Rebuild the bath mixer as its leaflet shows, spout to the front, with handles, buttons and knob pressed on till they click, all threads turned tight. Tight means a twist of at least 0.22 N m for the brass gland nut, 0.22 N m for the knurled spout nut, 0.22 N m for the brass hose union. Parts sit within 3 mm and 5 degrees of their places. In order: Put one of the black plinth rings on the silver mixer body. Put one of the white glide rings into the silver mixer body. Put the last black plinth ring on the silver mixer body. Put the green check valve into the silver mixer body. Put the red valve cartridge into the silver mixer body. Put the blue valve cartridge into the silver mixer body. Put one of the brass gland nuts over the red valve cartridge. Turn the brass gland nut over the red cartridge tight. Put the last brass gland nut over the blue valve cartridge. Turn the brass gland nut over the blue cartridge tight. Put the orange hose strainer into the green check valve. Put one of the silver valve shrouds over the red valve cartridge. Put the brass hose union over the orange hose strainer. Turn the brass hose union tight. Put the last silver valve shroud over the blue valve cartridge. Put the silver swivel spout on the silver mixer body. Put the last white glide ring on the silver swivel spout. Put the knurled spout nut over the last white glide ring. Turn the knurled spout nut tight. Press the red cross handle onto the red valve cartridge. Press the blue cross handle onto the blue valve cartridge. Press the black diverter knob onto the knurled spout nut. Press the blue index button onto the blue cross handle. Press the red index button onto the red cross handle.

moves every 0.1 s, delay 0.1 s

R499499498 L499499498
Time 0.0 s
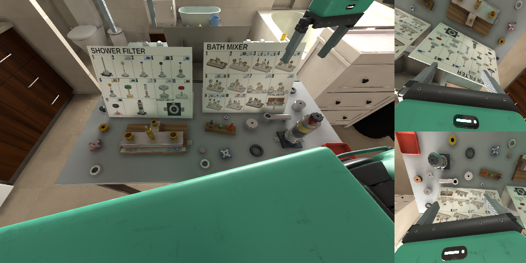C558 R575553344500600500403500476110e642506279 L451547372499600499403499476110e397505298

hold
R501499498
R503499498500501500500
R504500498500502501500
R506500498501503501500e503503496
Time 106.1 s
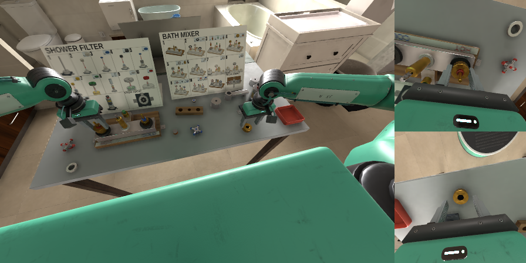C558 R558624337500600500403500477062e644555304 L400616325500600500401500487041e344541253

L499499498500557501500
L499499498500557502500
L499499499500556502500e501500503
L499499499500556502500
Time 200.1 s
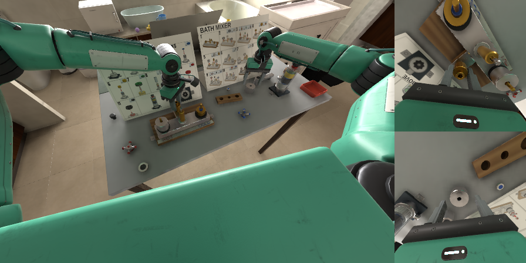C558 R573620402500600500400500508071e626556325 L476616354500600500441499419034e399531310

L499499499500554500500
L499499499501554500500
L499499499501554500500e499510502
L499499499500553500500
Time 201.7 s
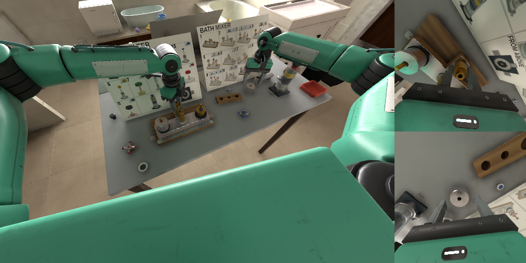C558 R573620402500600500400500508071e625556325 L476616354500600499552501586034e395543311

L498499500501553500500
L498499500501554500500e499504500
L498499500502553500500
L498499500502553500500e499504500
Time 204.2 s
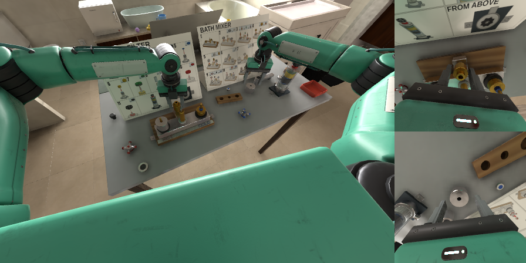C558 R573620402500600500400500508071e626556325 L476616354500600500596500527043e395544311

L499499499500447500500
L499498499500447500500
L499499499500446499500e503496501
L499499499500446499500
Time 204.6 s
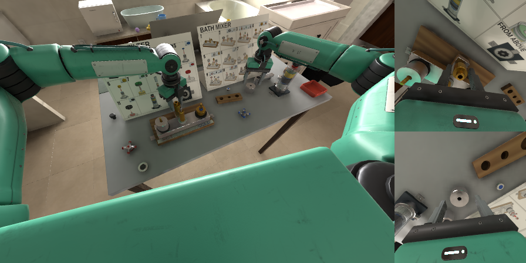C558 R573619402500600500400500508071e626555325 L476615354500600500549500587043e395542311

L500499498499447500500
L500499498499447500500e504496501
L499499499500447500500
L499499499500447499500e502494500
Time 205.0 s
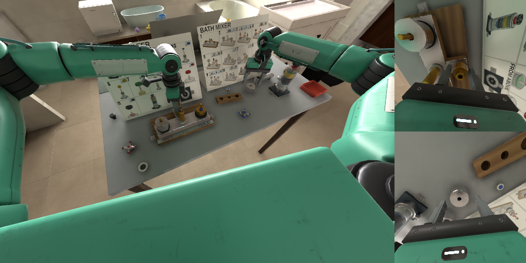C558 R573620402500600500400500508071e626556325 L476615354500600500473500596043e396539311

L499499499500446499500
L499499499500446500500
L500499498499447500500e505494501
L500499499499447499500
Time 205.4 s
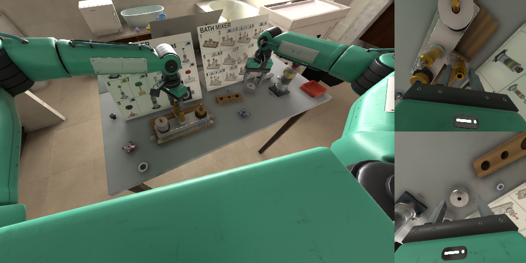C558 R573620403500600500400500508071e626556325 L476616354500600500418500558043e396538311

L499499499500446499500
L499499499500446500500e504493500
L499499499500447500500
L500499499500447500500e505491500
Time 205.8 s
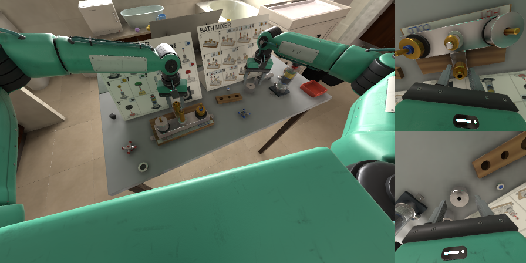C558 R573619402500600500400500508071e626556325 L476615354500600500404500474043e398533310

L500499498500447499500
L499499498500446499500e505492500
L499499498500446500500
L499499499500450500500
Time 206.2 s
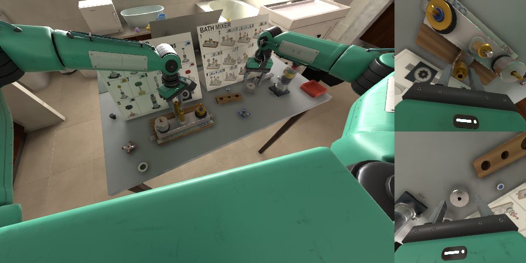C558 R573619402500600500400500508071e626556325 L476616354500600500451500413043e399529310

L500499499500469499500e504496501
L499499499500489500500
L499499499500498500500
L499499499500500500460
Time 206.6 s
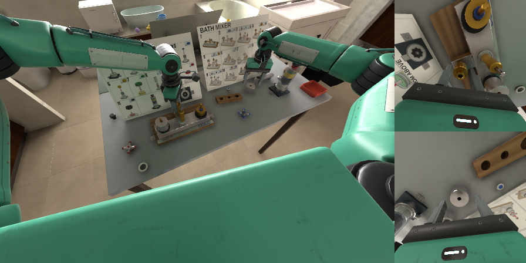C558 R573620403500600500400500508071e626556325 L476616354500600500486500401043e400527310

L499499499500500500460
L500499499500500500466
hold
L500499499500504500500
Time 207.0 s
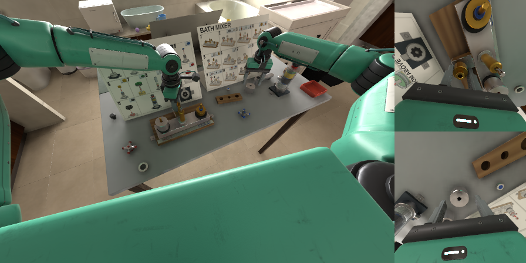C558 R573620403500600500400500508071e626556325 L476616354500600499486499401034e400528310

L499499499501522500500
L499499499501542500500e496510501
L499499499501551500500
L499499499501553500500e498511502
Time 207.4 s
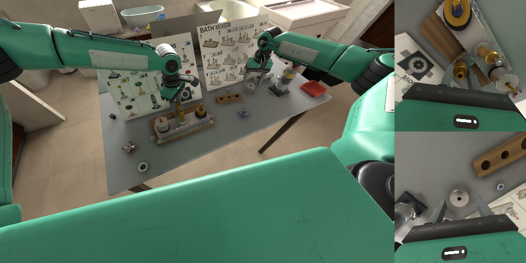C558 R573620402500600500400500508071e626555325 L476616354500600499448499415034e399529310

L499499499501553500500
L499499499501554500500e498511502
L499499499501553500500
L499499499501553500500e498509501
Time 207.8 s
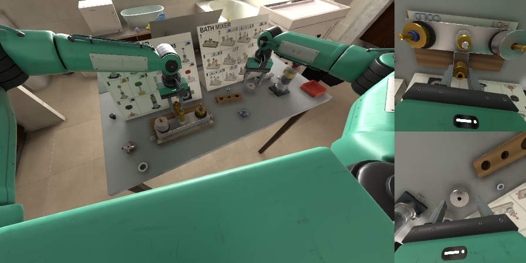C558 R573620402500600500400500508071e626556325 L476616354500600499403500476034e398533310

L499499499500553500500
L499499499500554500500e499507501
L499499499500553500500
L498499499501553500500
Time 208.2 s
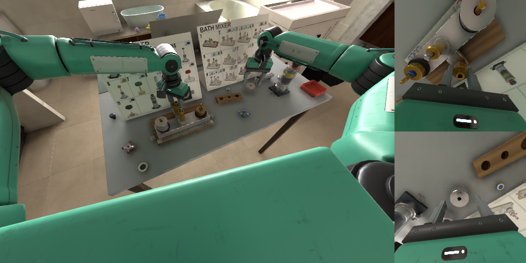C558 R573619402500600500400500508071e626556325 L476616354500600499415500552034e397537311

L498499499501553500500e499507501
L498499499501553500500
L498499499501553501500
L498499499501553501500e500507501
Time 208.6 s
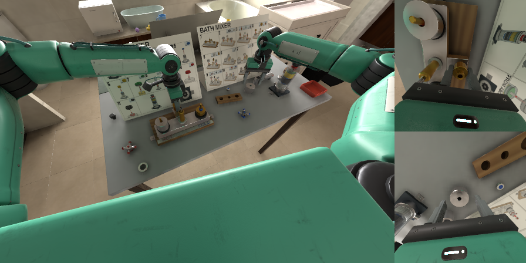C558 R573620402500600500400500508071e625556325 L476616354500600499486501599034e395541311

L498499499501553500500
L498499499501554500500e501504501
L498499500501553500500
L498499500501553500500e501504501
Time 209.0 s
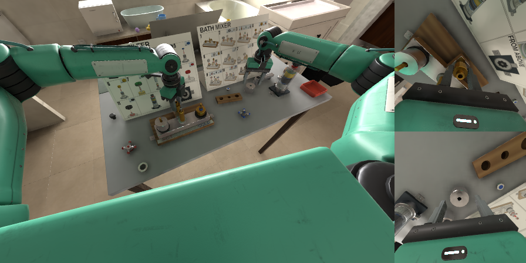C558 R573620402500600500400500508071e626556325 L476616354500600499552501586034e395542311

L498499500502553500500
L498499500502553500500
L498499500501554500500e501504501
L499499498501551500500
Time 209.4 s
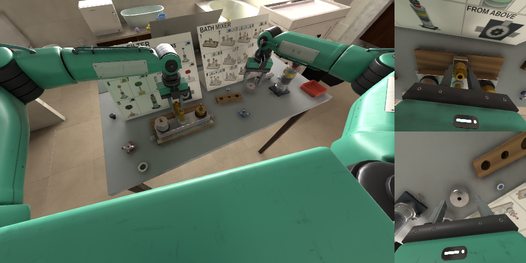C558 R573620402500600500400500508071e626556325 L476616354500600499597500525033e395544311

L499499498500500500500
L499499498
hold
hold
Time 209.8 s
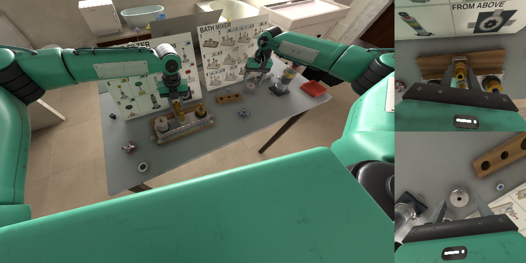C558 R573619403500600500400500508071e626556325 L476616354500600499599500515033e395545311

hold
R499500499
R501509499
R502518499
R502521499
R500518499
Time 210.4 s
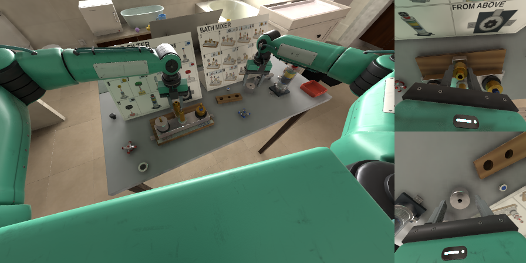C558 R574624403500600500400500509071e626557325 L476616354500600499599500515033e395545311

R499510499
hold
R499499499
R499499498500500500460
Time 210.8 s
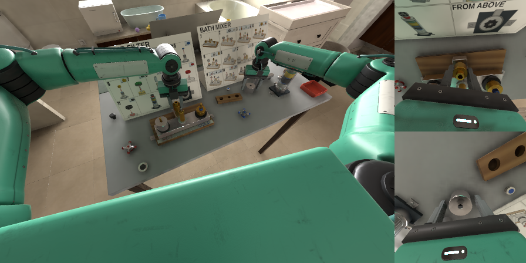C558 R574629403500600500400500509071e625559326 L476616354500600499599500515033e395545311

R499499499500500500460
R499499499500500500460
R499498499500500500490
R499498499500500500490
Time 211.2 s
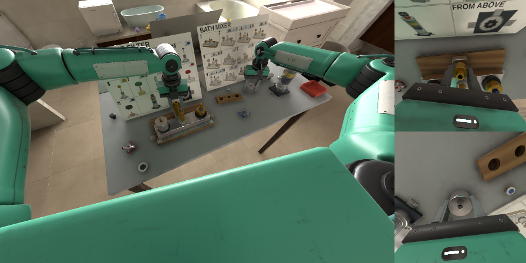C558 R574629403500600500400500509050e625559326 L476616354500600499599500515033e395545311

R500498499500500500490
hold
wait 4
L499499499500500500511
hold
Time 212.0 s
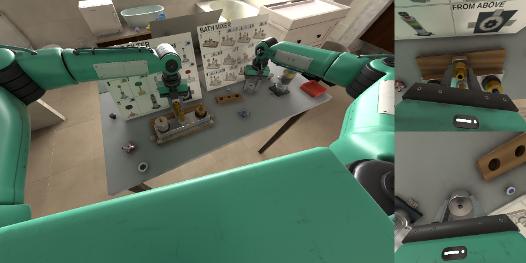C558 R574629403500600499400500509050e625559326 L476616354500600499599500515033e395545311

hold
hold
R498492498 L500493498
R496482496501500499500 L500483498
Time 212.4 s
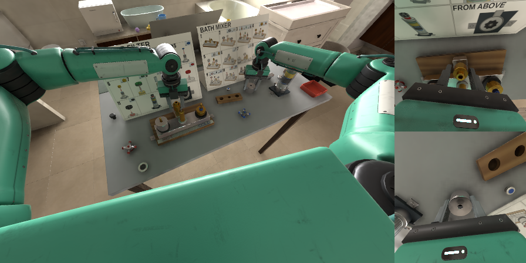C558 R574629403500600499400500509050e625559326 L476616354500600499599501515044e395545311

R486475489501498499500 L495472498501499499500e496484496
R472473478500494500500 L487463496
R462475470500491500500 L475464494501500500500
R459479468500491500500 L461477491
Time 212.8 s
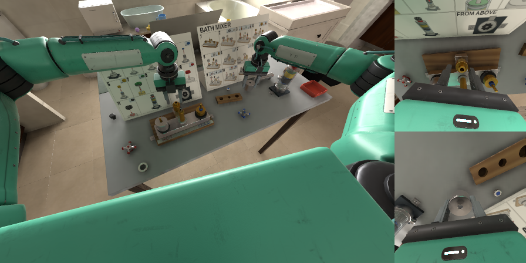C558 R566620397500600500400500503050e626556325 L473603354500600500599500516044e389538307

R458481468500492500500 L452491490e463498476
R457482467499491500500e490492509 L449500490e463501474
R457481467499491500500e487491511 L450508490e465506474
R457481466499491500500e485492512 L451515490e467510474
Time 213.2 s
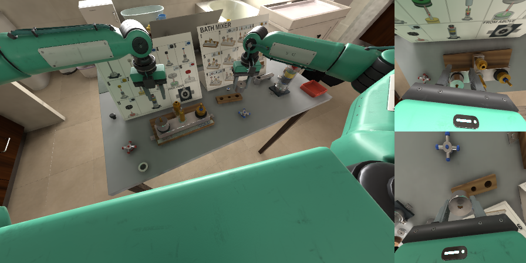C558 R551613385501600501400501492050e624553327 L456600351500600500599500516044e378537299

R458481467500491500500e483493513 L455521490
R457481467500491500500e481492514 L458524491
R458481467499492500500 L465521493
R458481467499492500500 L476514495
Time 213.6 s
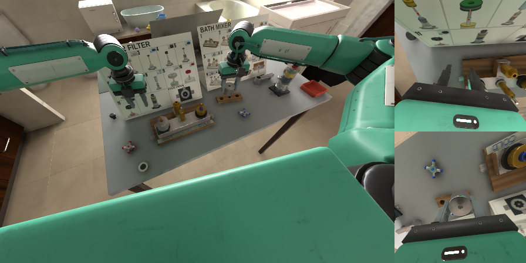C558 R534605371501600501402501478050e618549332 L437608347500600500599500516044e365541288

R458482467500491501500 L487508497
R459482467500491501500 L495503498
R460483468500491500500
R460485469500491500500e465489516
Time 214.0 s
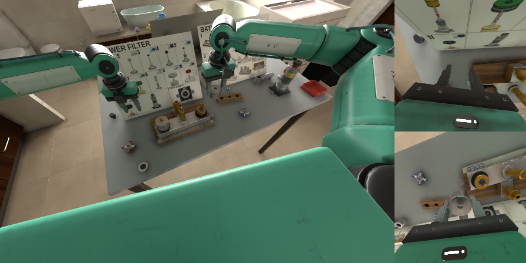C558 R514596356500600501406501465050e603545340 L430612346500600500599500516044e361544284

R469495475499494500500e472493512
R484507486499497500500
R496512495
R501507499
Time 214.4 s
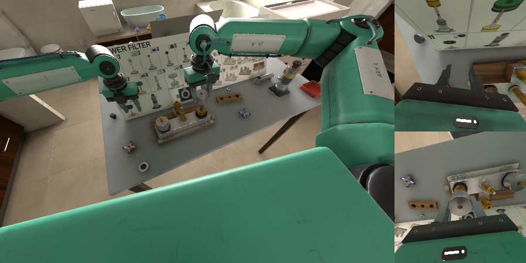C558 R504596348501600500409501458050e596544344 L430613346500600500599500516044e361544284

hold
hold
hold
hold
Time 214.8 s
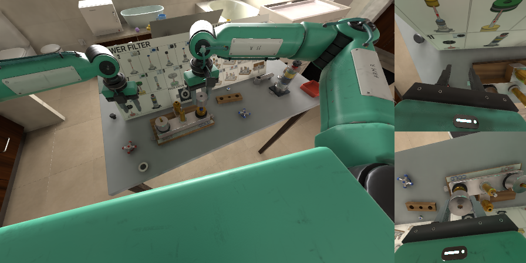C558 R503598348501600500409501458050e596545344 L430612346500600500599500516044e361544284

R501499500
R502500500 L500500499
L499500499
hold
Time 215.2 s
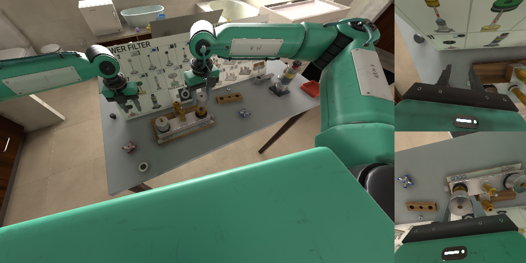C558 R504598348501600500409501458050e596545343 L430613346500600500599500516044e361544284

hold
hold
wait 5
R501508500500500501500
R501517501
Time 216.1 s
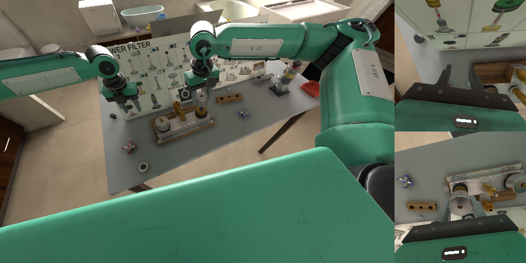C558 R504598348501600500409501458050e596545343 L430613346500600500599500516044e361544284

R501520500
R501516499
R501509499
R500502499
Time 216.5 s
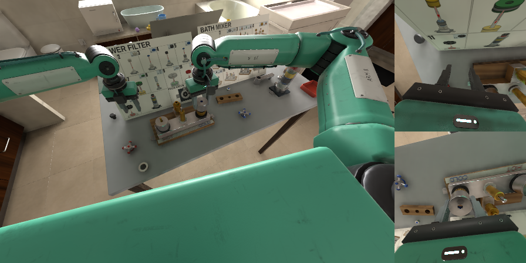C558 R504606348500600500409500458050e597549343 L430613346500600500599500516044e361544284

hold
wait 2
R501501498
R501503498
R501504498
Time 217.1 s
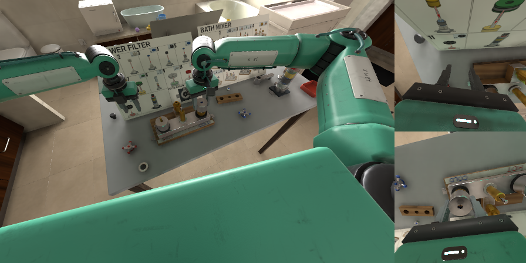C558 R504607348500600500409500458050e597550344 L430613346500600500599500516044e361544284

R500504499
R500505499
R500505499
R501504499
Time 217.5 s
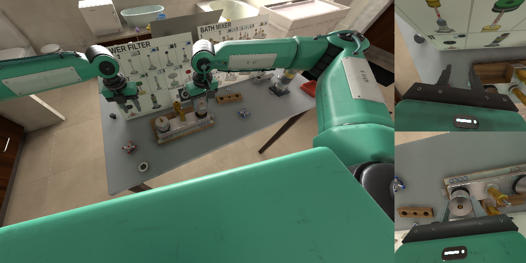C558 R504609348500600500409500458050e597551344 L430613346500600500599500516044e361544284

R501504499
R500504499
R500504499
R500505499
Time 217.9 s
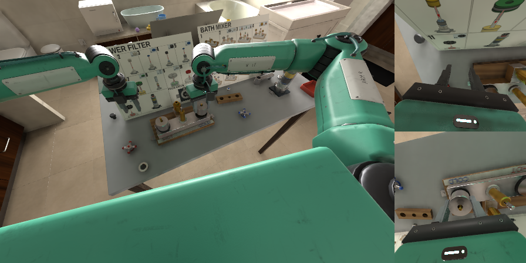C558 R504611348500600500409500458050e597552344 L430613346500600500599500516044e361544284

R501505499
R501505499
R500504499
R500504499
